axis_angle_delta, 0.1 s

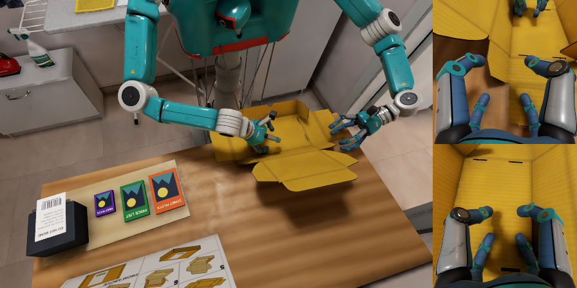R 451 -11 30, 3 71 -71, 70 -52 -49, 50, tips 0 -31 123, 32 0 123, 0 33 123, -32 0 123. L 525 211 42, -1 -86 -51, -71 -35 60, 75, tips 0 44 123, 44 0 123, 0 -44 123, -44 0 123. Base. Camera 781 -302 708, -47 14 -87, 30 95 -1

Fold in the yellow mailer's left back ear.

right position: -0.3 -0.3 -1.5; rotation: -0.53 0.85 -0.01 0.9; gripper: 6.8; thumb: 0.0 0.0 0.0; index: 0.0 0.0 0.0; middle: 0.0 1.7 0.2; ring: -3.4 0.0 0.0
left position: 0.0 -0.9 0.0; rotation: 0.81 0.47 0.35 0.2; gripper: 7.6; thumb: 0.0 0.0 0.0; index: 0.0 0.0 0.0; middle: 0.0 -0.1 0.0
base: 0.0 0.0 0.0
